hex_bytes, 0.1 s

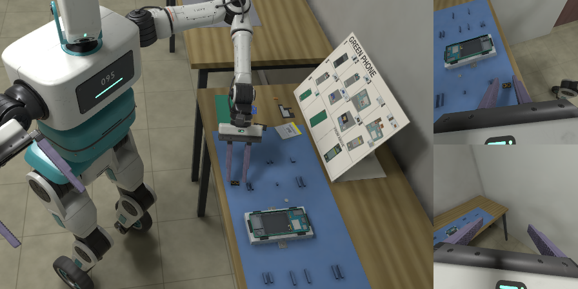R -242 677 402, 70 49 -53, -67 19 -72, 128. L 154 1065 789, 0 79 -62, -100 0 0, 38. Base. Camera 1102, 7 75 65, 100 -9 0

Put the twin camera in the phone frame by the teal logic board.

8008008008008008000007D97FF832800800800B3F800800800
